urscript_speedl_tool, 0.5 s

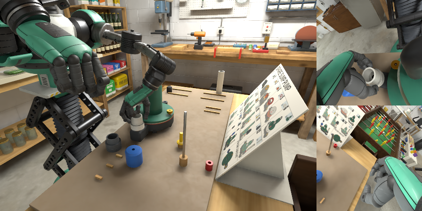R -144 130 309, 0 100 1, 94 0 -34, 14, tips 18 26 107, 17 68 108, 7 43 74, -10 41 66, -22 39 60. L -87 329 584, 2 100 4, 98 -3 19, 46, tips 15 -16 124, 24 -77 125, 7 -77 125, -10 -41 62, -22 -40 56. Base. Camera 1254, -1 43 90, 100 3 0

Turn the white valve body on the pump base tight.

speedl(in_tool([-0.001, 0.000, 0.000, 0.00, 0.00, 0.00]), a=5) # right
rq_move(217) # right
set_thumb([0.000, 0.000, 0.000]) # right
set_index([0.000, 0.000, 0.000]) # right
set_middle([0.000, 0.000, 0.000]) # right
set_ring([0.000, 0.000, 0.000]) # right
set_little([0.000, 0.000, 0.000]) # right
speedl(in_tool([-0.002, -0.001, -0.001, -0.24, 0.42, -1.30]), a=5) # left
rq_move(136) # left
set_thumb([0.001, -0.003, 0.000]) # left
set_index([0.000, 0.002, 0.000]) # left
set_middle([0.001, 0.003, 0.000]) # left
set_ring([0.000, 0.002, 0.006]) # left
set_little([0.000, 0.001, 0.002]) # left
set_base([0.000, 0.000, 0.000])
